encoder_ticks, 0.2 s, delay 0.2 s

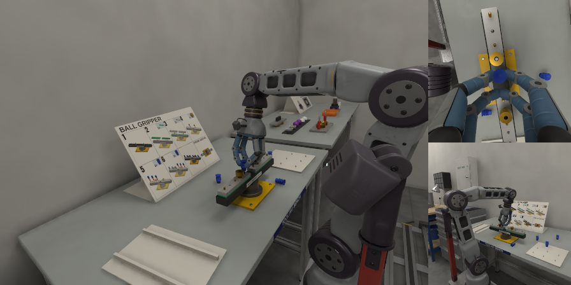R joints 14 -18 111 14 88 -8, 598 -12 125, 5 24 -97, 99 -12 2, 11, tips 18 -13 146, 18 14 146, -18 5 142, -18 -5 142. Torso joints 113. Base. Camera 254 590 424, 59 -75 -30, -80 -60 -8
2213,1846,3309,2208,3047,1955,11,18,-13,146,18,14,146,-18,5,142,-18,-5,142,113,0,0,2048

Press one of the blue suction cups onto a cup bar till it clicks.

2211,1839,3333,2207,3019,1949,0,18,13,131,18,-24,123,-18,-22,125,-18,21,125,113,0,0,2048
